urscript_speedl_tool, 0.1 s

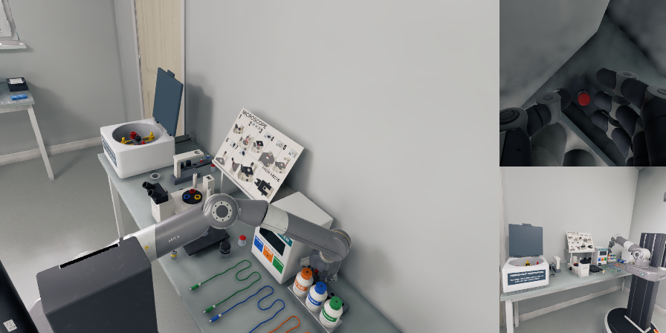R 389 979 762, 8 93 35, 98 -1 -17, 27, tips 0 -27 175, 30 24 178, 0 24 178, -30 24 178. Base. Camera 1844, 7 56 83, 99 -12 0

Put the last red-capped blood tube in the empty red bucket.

speedl(in_tool([-0.003, -0.003, 0.002, 0.00, 0.00, 0.00]), a=5)
rq_move(212)
set_thumb([0.000, 0.021, 0.000])
set_index([0.000, -0.020, 0.000])
set_middle([0.000, -0.020, 0.000])
set_ring([0.000, -0.015, 0.000])
set_base([0.000, 0.000, 0.00])
